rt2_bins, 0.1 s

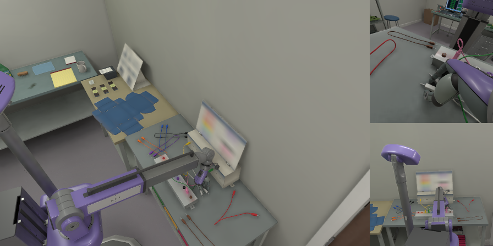R 745 77 18, 23 -37 -90, -94 -32 -11, 8, tips 14 29 122, 15 67 123, 6 36 87, -9 31 79, -18 32 70. Base. Camera 400 -661 1392, 21 68 -70, 95 -32 -3

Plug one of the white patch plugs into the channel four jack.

0 127 130 128 128 128 128 233 128 128 128 128 128 128 128 128 128 128 128 128 128 128 128 128 128 128
